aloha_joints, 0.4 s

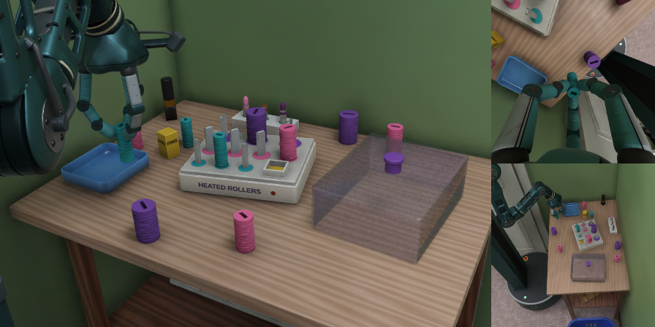R joints -25 -12 129 -11 -83 -164, 326 96 959, -7 -2 -100, -99 -12 7, 16, tips 0 -16 152, 14 8 152, -15 9 152. Torso joints 812. Camera -260 -420 1309, 77 41 -49, 44 -89 -5
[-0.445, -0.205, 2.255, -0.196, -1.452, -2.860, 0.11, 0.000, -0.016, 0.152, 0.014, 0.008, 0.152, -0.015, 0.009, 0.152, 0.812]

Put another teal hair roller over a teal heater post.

[-0.337, -0.089, 2.205, -0.393, -1.595, -2.589, 0.01, 0.000, -0.006, 0.147, 0.001, 0.000, 0.145, -0.003, 0.001, 0.145, 0.812]
